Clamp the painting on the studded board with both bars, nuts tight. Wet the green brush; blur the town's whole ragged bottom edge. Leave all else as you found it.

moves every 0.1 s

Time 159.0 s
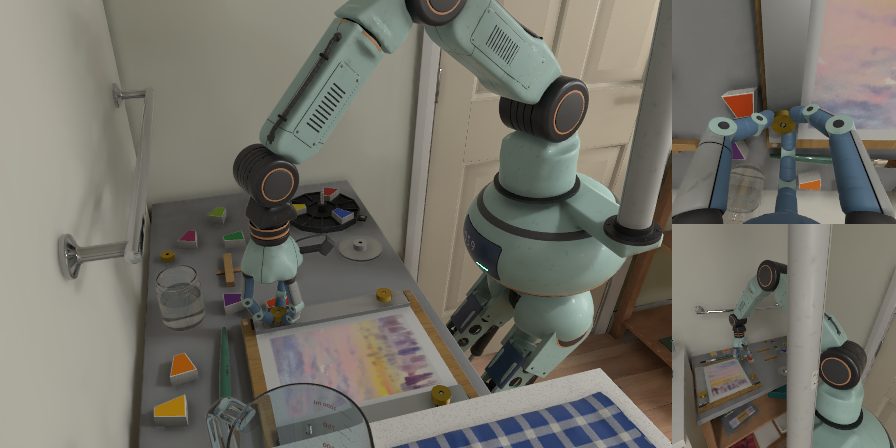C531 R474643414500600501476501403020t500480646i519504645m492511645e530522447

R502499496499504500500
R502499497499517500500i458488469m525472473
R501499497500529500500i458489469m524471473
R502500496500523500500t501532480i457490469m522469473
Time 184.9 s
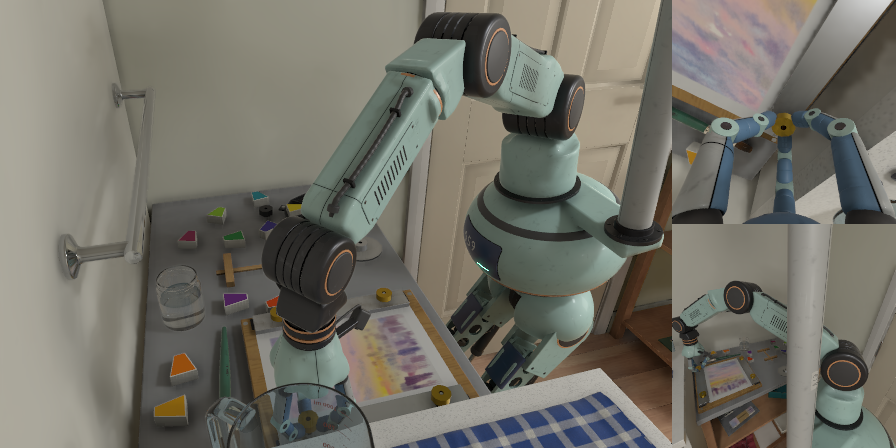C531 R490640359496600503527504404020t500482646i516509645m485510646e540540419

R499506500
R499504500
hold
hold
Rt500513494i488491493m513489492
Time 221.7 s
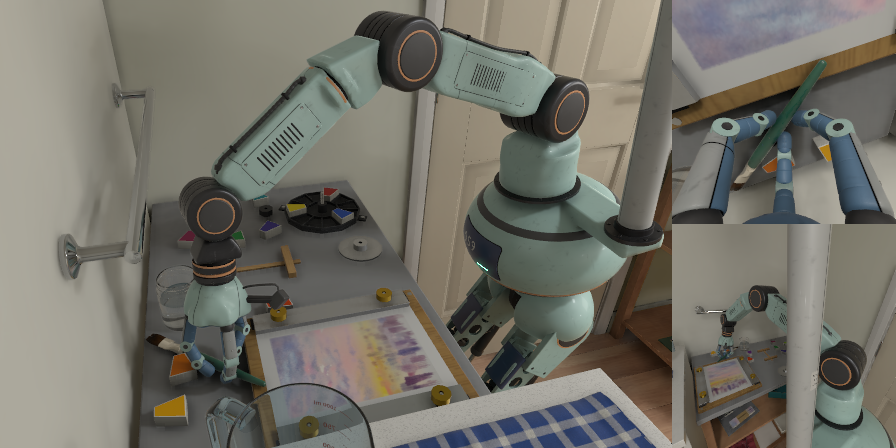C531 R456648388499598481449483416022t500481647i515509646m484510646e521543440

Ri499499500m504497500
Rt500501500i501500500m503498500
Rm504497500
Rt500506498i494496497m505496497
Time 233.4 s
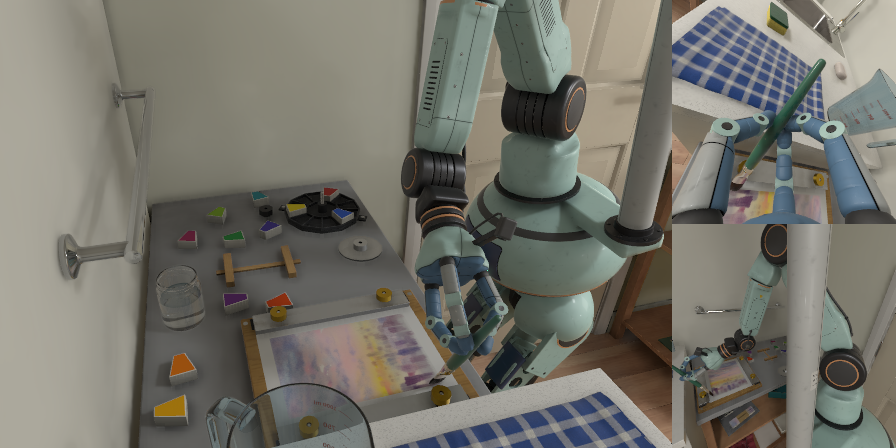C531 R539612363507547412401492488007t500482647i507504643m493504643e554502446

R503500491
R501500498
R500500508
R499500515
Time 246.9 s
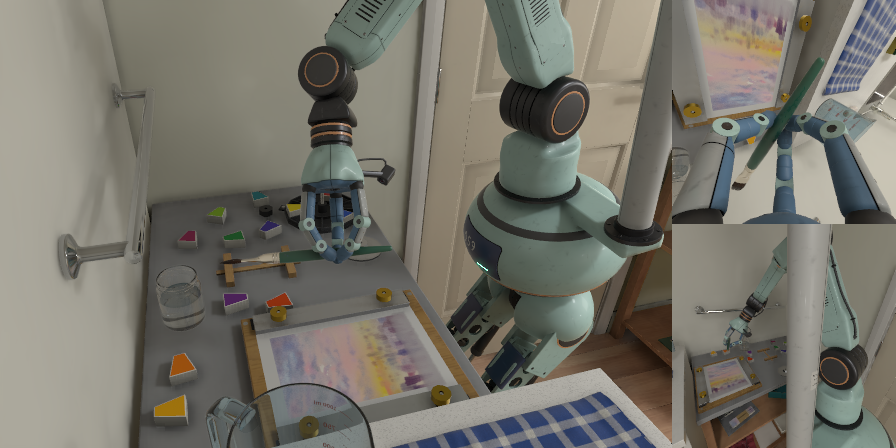C531 R498604398504582443497443418007t500482647i507504643m493505643e554496465

R477505497508478516500
R477506497508477515500
R478507497508477514500
R478507497508476514500
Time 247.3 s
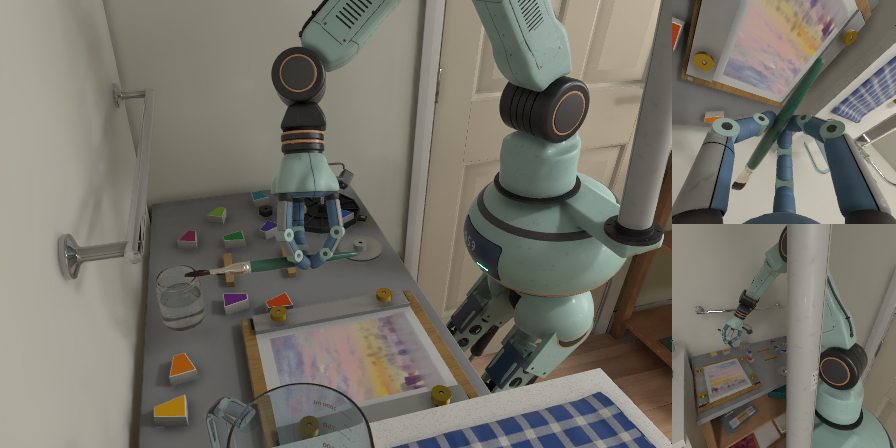C531 R488606397504589455537457418007t500482647i507504643m493505643e548500460

R478508497508475513500
R478509497508476512500
R478510497508476511500
R478512497509475510500
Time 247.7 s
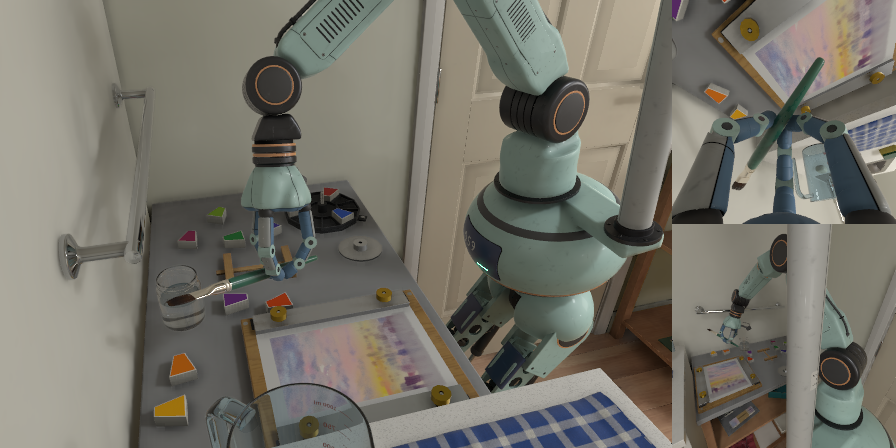C531 R479610397503594466569473432007t500482647i507504643m493505643e541507455

R478513497509474509500
R478515496508474508500
R478517496508474507500
R478521497509473506500
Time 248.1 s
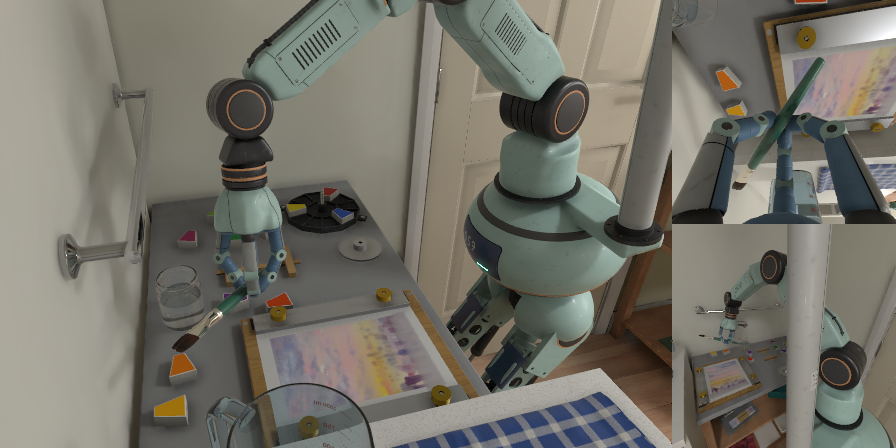C531 R468617395502598481594492467007t500482647i507504643m493505643e534517448

R477525497509473506500
R478532497508474505500
R480539497508476504500
R485545498506482502500
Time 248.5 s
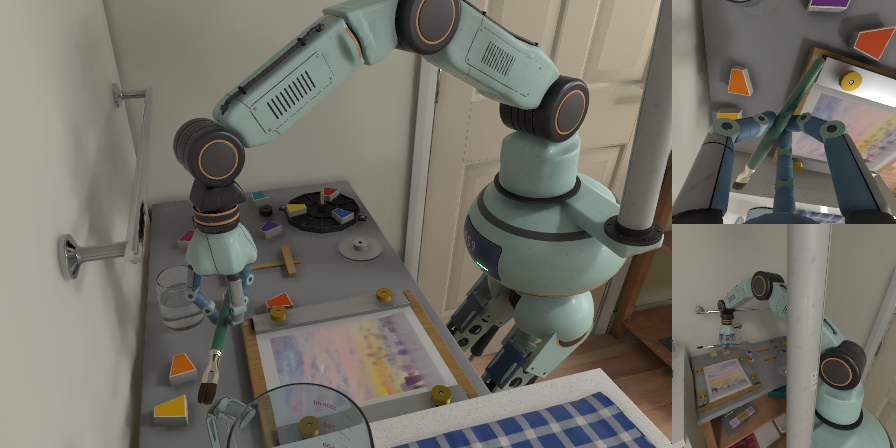C531 R460628395501600493600499502007t500482647i507504643m493505643e525533441

R491546498503489501500
R495537499501495501500
R498525500
R500516500500500501500
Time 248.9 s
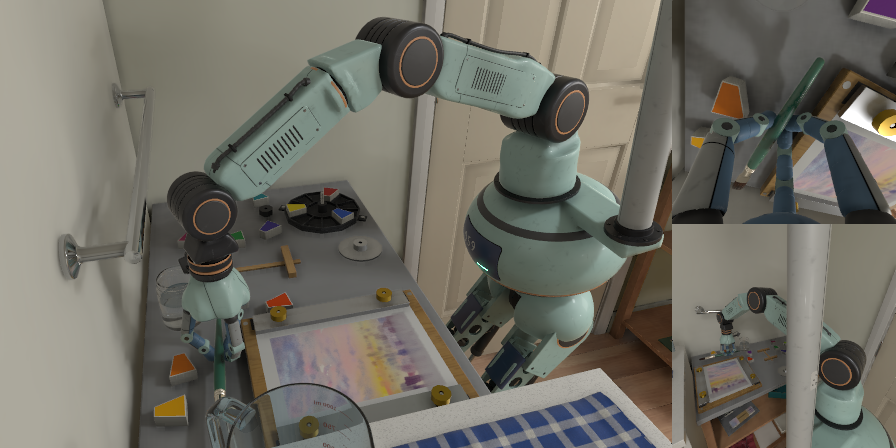C531 R456646394501600498599499517007t500482647i507504643m493505643e521545438

R500510500
R500504500
R500501500
hold
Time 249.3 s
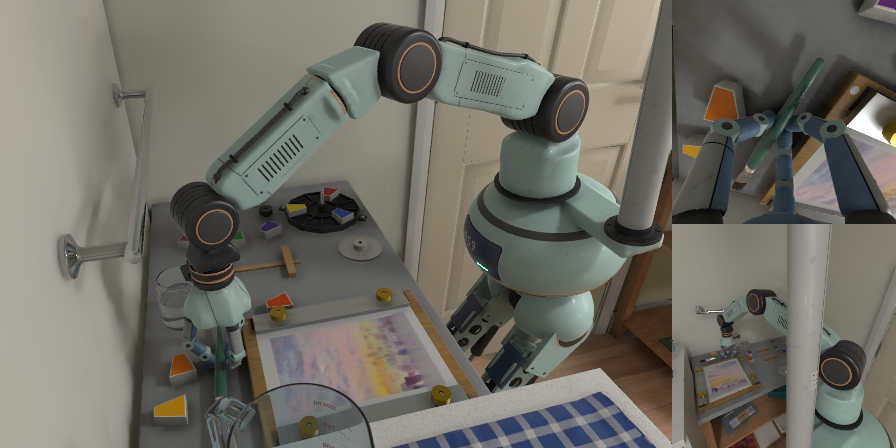C531 R456649394500600498599500517007t500482647i507504643m493505643e521546438

hold
Rt500515492i499493498m501492498
Rt500505498i500497500m500497500
Rt500499500i501500500m499500500
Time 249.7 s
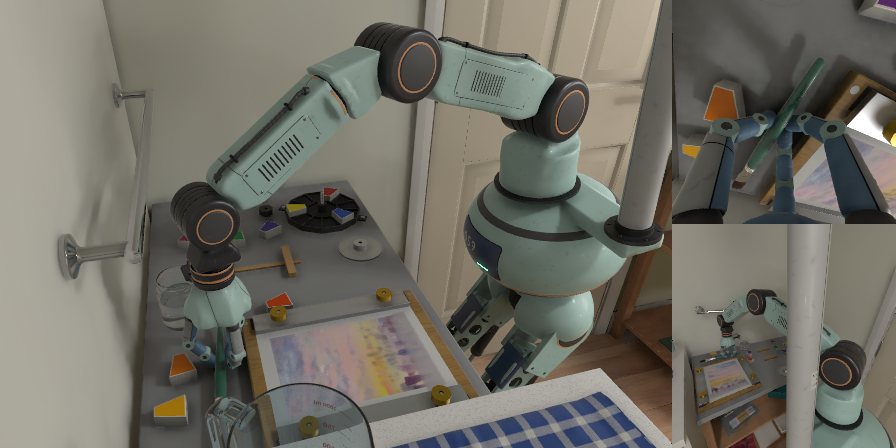C531 R456649394500600498599500517008t500481647i507504643m493505643e521546438

Rt500497500i503501500m497501500
Rt500496500i505502500m495502500
Rt500491499i514508502m485508502
Rt500493499
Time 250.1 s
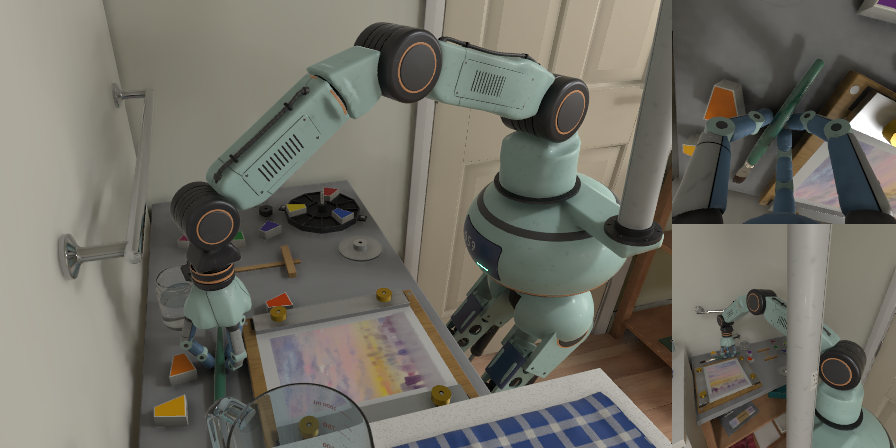C531 R456649394500600498599500517021t500475647i513507644m487508644e521546438

Rt500498499i509506502m490505502
R500499500t500501500
R500493500i502501501m498501501
R501485500
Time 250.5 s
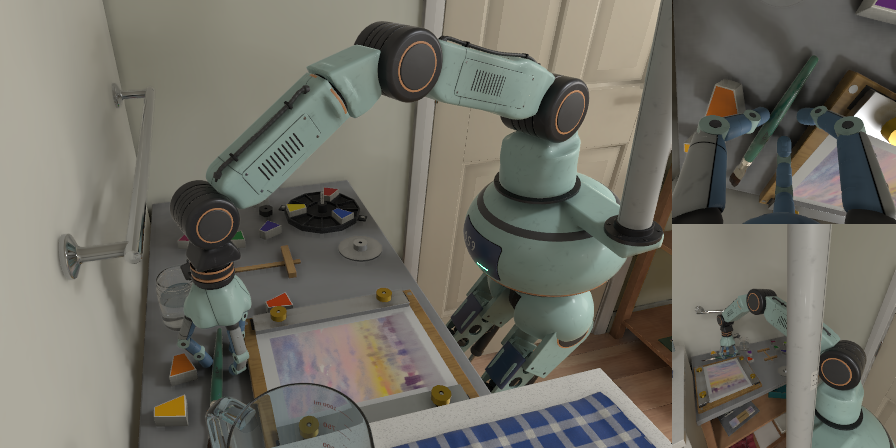C531 R456648394500600498599500516037t500473646i522513646m478513646e521546438

R505474501
R509465503
R515460504
R521461505
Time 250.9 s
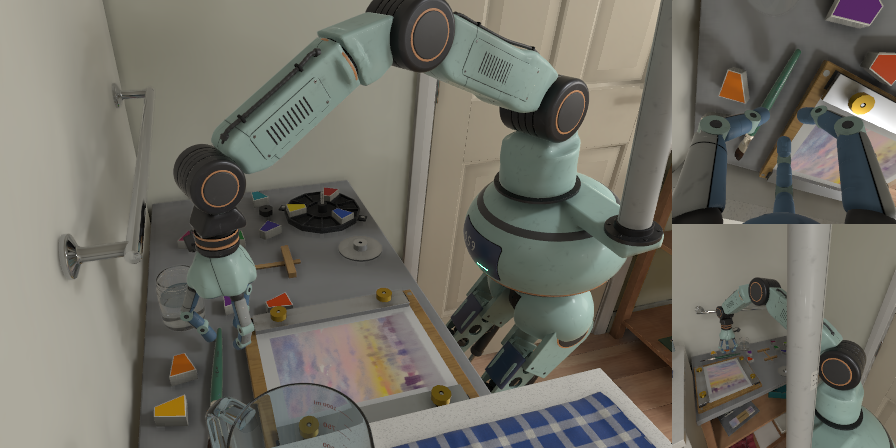C531 R460634395500600498599501516037t500473646i523513646m477513646e526534440

R523461506
R523464507
R518473506
R512482504
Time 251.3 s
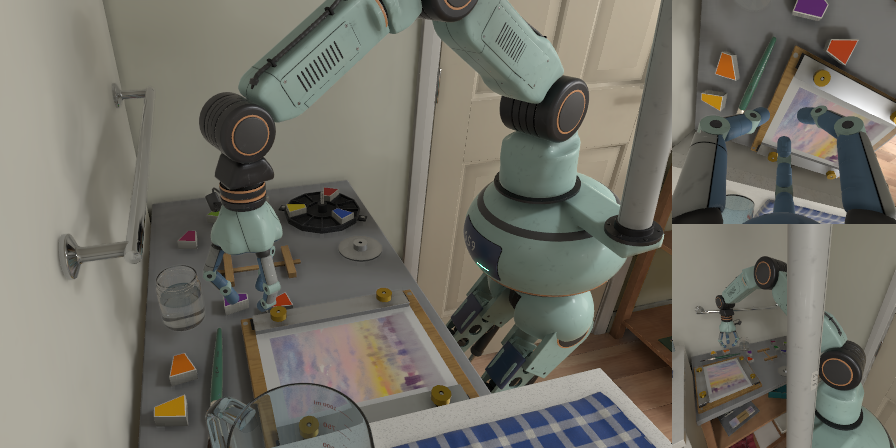C531 R468620398499600498599501516037t500473646i523513646m477513646e534519444

R505492501
hold
hold
R500500500
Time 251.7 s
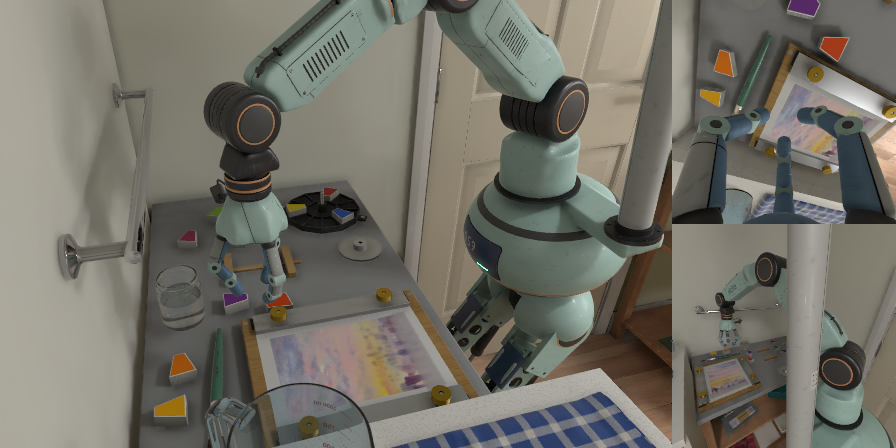C531 R470617398500600498599500516037t500473646i523513646m477513646e535518445

hold
hold
hold
hold
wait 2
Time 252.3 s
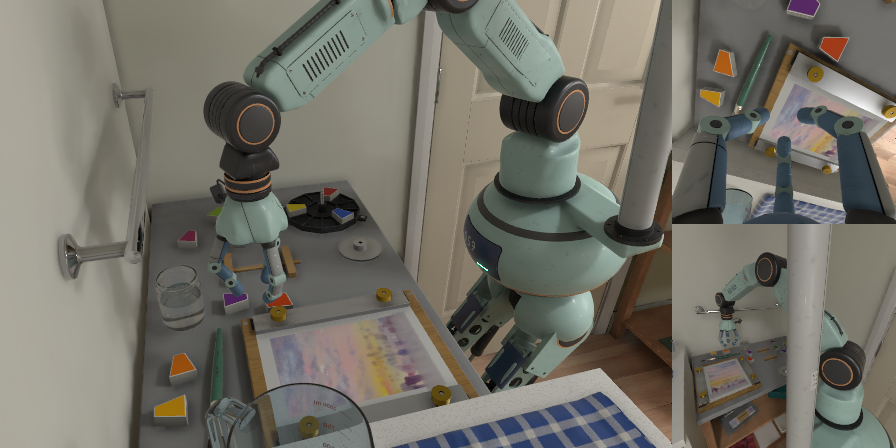C531 R470617398500600498599500516037t500473646i523513646m477513646e535518445

hold
hold
hold
hold
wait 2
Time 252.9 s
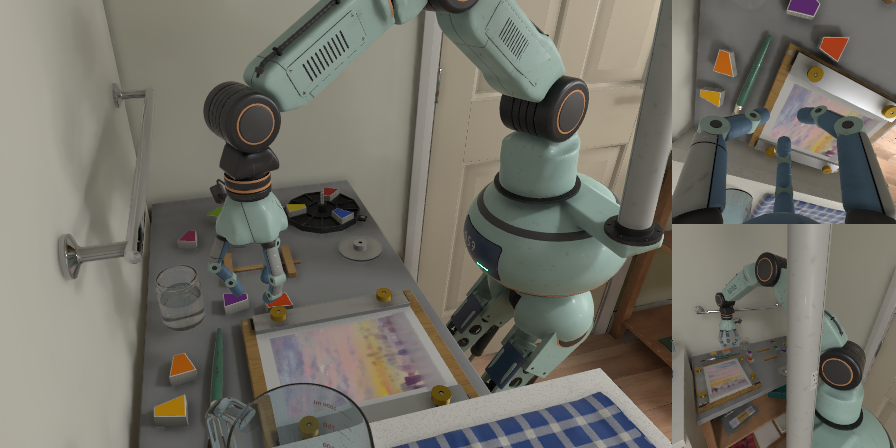C531 R470617398500600498599500516037t500473646i523513646m477513646e535518445

hold
hold
hold
hold
